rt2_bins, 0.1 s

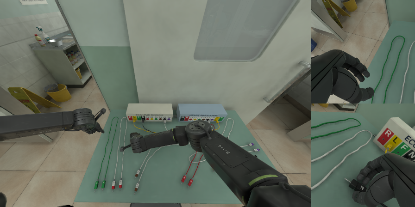R 437 156 16, -4 15 -99, 97 26 0, 19, tips 12 23 104, 20 55 105, 5 55 105, -9 34 55, -18 33 50. L 434 311 172, 1 -30 -95, -48 -84 26, 19, tips 12 -23 104, 20 -55 105, 5 -55 106, -8 -34 55, -18 -33 50. Base. Camera 135 3 694, 70 0 -71, 1 -100 0

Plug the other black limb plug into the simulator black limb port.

0 128 128 128 128 128 128 194 128 128 128 128 128 128 128 128 128 128 128 128 128 128 128 128 128 128 128 128 128 194 128 128 128 128 128 128 128 128 128 128 128 128 128 128 128 128 128 128
